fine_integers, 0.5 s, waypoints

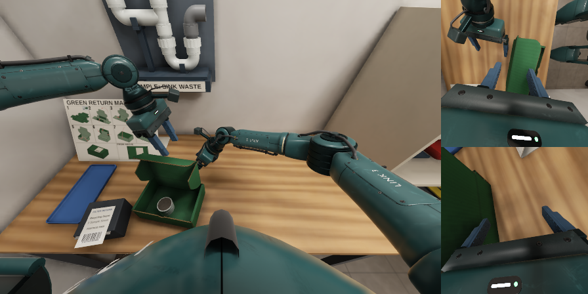R 512 115 84, 1 64 -77, 97 -19 -14, 110. L 429 157 278, -6 -27 -96, -98 20 1, 55. Base. Head 0 45. Camera 111 0 585, 71 0 -71, 1 -100 0
51186,11497,8436,-20032,-15710,-5763,10999,42868,15685,27774,18396,-22538,2513,5456,0,0,0,57,7849

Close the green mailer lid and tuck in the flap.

50769,15134,5978,-20047,-15710,-5781,10999,41699,15906,22603,18880,-22622,2159,5956,-2,-3,3,51,7849
